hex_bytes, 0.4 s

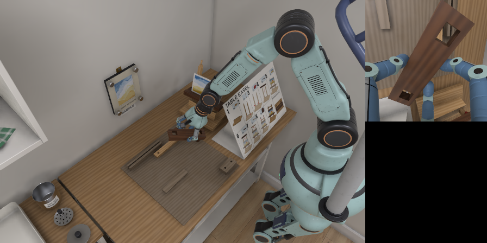R 1 905 776, -37 93 9, -24 -19 95, 47, tips 0 -37 147, 22 18 145, -23 18 144. Base. Camera 1862, -1 73 68, 100 2 0

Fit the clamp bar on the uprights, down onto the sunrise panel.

6DDB76527751813B74C5D800800800800800800800800800800800800
